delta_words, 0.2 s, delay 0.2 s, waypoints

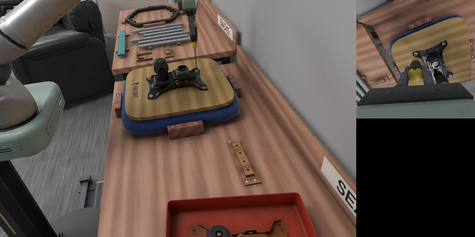R 15 368 1090, 0 100 0, -14 0 -99, 31. Base. Camera 624, -7 58 81, 99 11 0

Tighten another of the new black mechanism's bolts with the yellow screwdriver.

R right 1 down 2 away 2 cw 56 close 9 B500500500
